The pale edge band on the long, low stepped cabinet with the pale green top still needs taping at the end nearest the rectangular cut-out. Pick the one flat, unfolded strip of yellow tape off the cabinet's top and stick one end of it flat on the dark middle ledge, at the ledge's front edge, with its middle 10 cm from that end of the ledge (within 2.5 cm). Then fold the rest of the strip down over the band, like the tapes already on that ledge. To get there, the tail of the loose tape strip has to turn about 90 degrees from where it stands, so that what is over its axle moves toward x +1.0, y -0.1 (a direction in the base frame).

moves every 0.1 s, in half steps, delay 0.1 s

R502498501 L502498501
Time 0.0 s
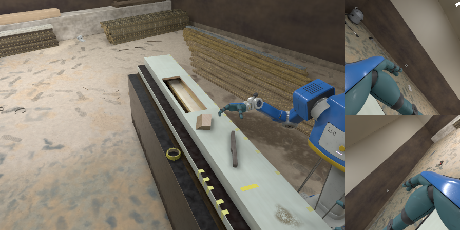C532 R586704570463504407407502537096t515488623i521606624m504606625e696746621 L648701402411493546546489588096t515512623i521394624m504394625e773740422

B500495498
B499483493
B498468486
R496504515 B496455480
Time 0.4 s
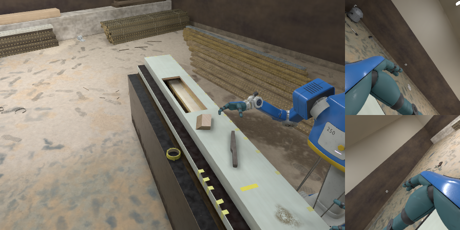C532 R586703575461505408408501539096t515488623i521606624m504606625e696746624 L646702406412492547547489587096t515512623i521394624m504394625e771740424

B496447477
B496446477
B496453480
B497464484
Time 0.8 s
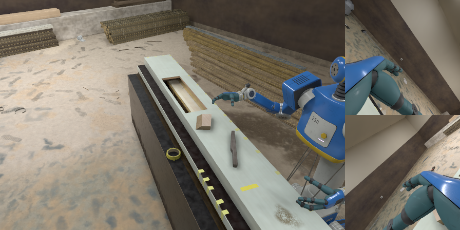C532 R580705609455504411411502545096t515488623i521606624m504606625e695746646 L629700437415493553553490584096t515512623i521394624m504394625e757741442

B498478489
hold
hold
L506502487
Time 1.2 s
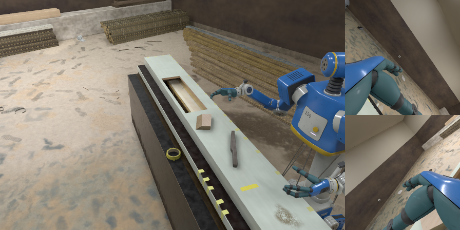C532 R580705620453504412412502547096t515488623i521606624m504606625e695746657 L624700447417493555555490583096t515512623i521394624m504394625e751740452

hold
hold
hold
hold
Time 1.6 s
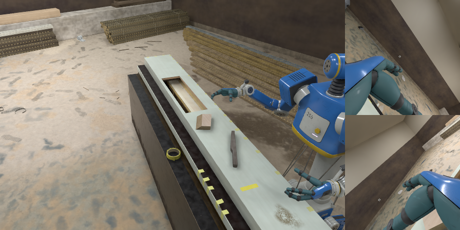C532 R580704619453504412412502547096t515488623i521606624m504606625e696746657 L624701445417493555555489583096t515512623i521394624m504394625e751740451

hold
hold
hold
Ri499500500m500496500
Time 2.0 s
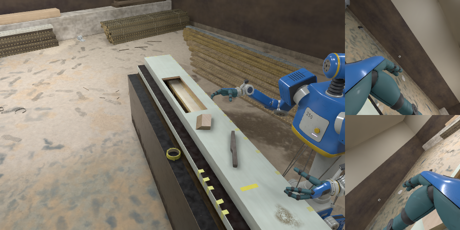C532 R580704619453504412412502547096t515488623i521606624m504606625e695746657 L624701445417493555555489583096t515512623i521394624m504394625e751740451

Ri497500500m500476497
Ri496500500m501449480
Ri495500500m502445456
Rm502465456
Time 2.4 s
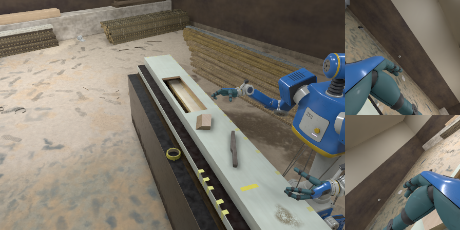C532 R580704619453504412412502547083t515488623i518605624m505567615e695746657 L624701445417493555555489583096t515512623i521394624m504394625e751740451

Rm501487473
hold
Rm500499495
hold
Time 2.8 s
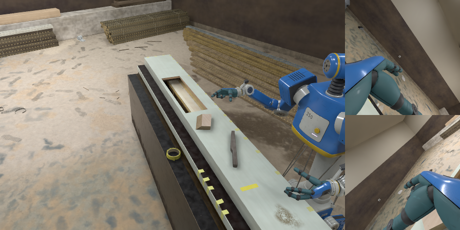C532 R580704619453504412412502547072t515488623i515605624m506544578e696746657 L624701445417493555555489583096t515512623i521394624m504394625e751740451

hold
hold
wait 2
R505500488500496497500t500504501i500492501 L501496498496502499500
R510502472501490496500t500512502i500483502 L503494497490506499500
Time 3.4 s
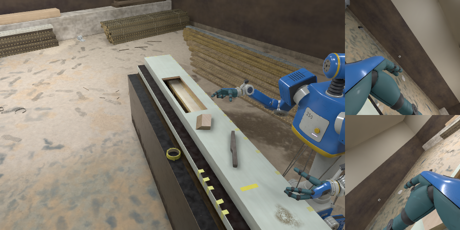C532 R580704619453504412412502547072t515488623i515605624m506544575e696746657 L624701445417493555555489583096t515512623i521394624m504394625e751740451

R519506446503482490500t500512501i500484501 L504490493482510500500
R527510424504474485500t500513500i500487500 L503486490474516499500
R531514411507468482500t500510500i500488500 L503486487470518498500
R530514405510468485500t500511500i500495500 L503486487467518499500e520390441
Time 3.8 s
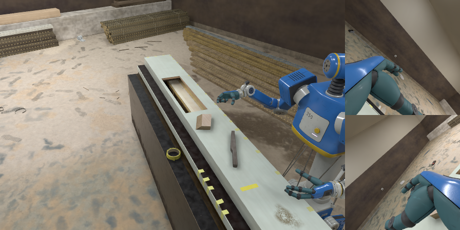C532 R585707606467509406406508534047t515503625i515586625m506544575e694745659 L625699444422502562562500578096t515512623i521394624m504394625e755729443

R530514405513466485500t500511500i500495500 L502484486467518499500e501442467
R529514407514466486500i500492500m500500499 L502482486467518499500e482498490
R529512407517468489500t500502500i500498500 L502482488467518499500e474524499
R530512405518468491500t500503500i500495500 L503484490466520500500e470524498
